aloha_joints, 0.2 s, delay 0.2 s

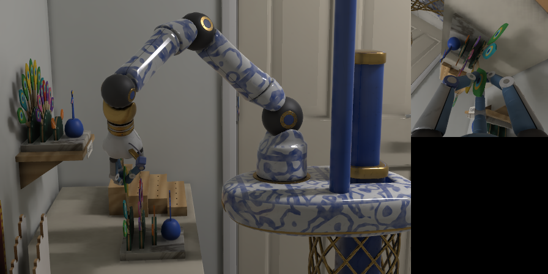R joints -8 41 42 87 -44 85 60, 482 191 1002, 1 -43 -90, 100 1 0, 0, tips 0 -7 146, 4 6 145, -5 5 145. Torso joints 552. Base. Camera 385 1615 1394, -7 -98 -20, -100 7 -1
[-0.133, 0.723, 0.738, 1.518, -0.768, 1.482, 1.046, 0.00, 0.000, -0.007, 0.146, 0.004, 0.006, 0.145, -0.005, 0.005, 0.145, 0.552, 0.000, 0.000, 0.000]

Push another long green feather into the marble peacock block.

[-0.118, 0.724, 0.729, 1.551, -0.777, 1.442, 1.050, 0.30, 0.000, 0.024, 0.121, -0.028, -0.016, 0.109, 0.028, -0.016, 0.109, 0.552, 0.000, 0.000, 0.000]
